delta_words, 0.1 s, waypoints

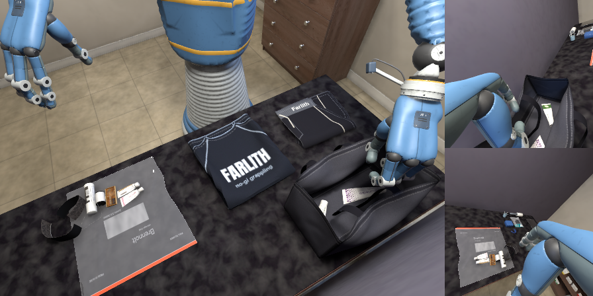R -474 448 565, 0 100 0, -31 0 -95, 154, tips 26 -17 196, 37 167 199, 7 168 200, -22 168 194. L 387 645 346, -10 99 -6, 18 8 98, 15, tips 30 -46 176, 31 -104 179, 11 -70 119, -19 -65 106. Camera 854, -5 83 56, 100 6 0

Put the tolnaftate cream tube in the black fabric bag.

R right 1 tipaway 0 L left 84 up 19 away 10 tipaway 2 ccw 5 tipleft 3 open 1t500500500i500500500m500500500r500500500
